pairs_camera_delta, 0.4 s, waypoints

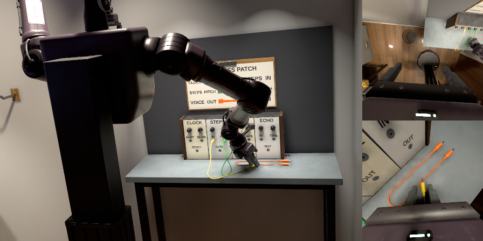R 313 183 1680, 55 69 47, 53 15 -84, 28. L -306 -315 1619, 10 96 24, 96 -3 -28, 110. Base. Camera 640, -10 -96 -24

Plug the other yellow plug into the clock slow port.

R: position x=+1 y=+4 z=+1 rotation rx=+0.1 ry=+0.0 rz=+0.0 grip=-28 | L: position x=+0 y=+0 z=-1 | base forward=+0 left=+0 turn_left=+0.0
